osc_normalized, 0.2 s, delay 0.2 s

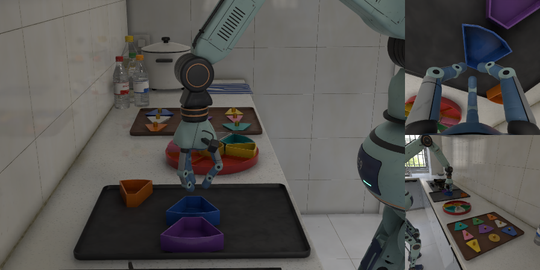R 515 109 77, 0 -1 -100, 100 -8 0, 24, tips 0 -21 146, 17 10 147, -17 10 147. Base. Camera 502 1127 514, 0 -95 -30, -100 1 -1

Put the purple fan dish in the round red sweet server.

[0.097, 0.260, -0.025, 0.003, -0.003, -0.241, 0.65, 0.000, 0.000, 0.000, 0.000, 0.000, 0.000, 0.000, 0.000, 0.000, 0.000, 0.000, 0.000]
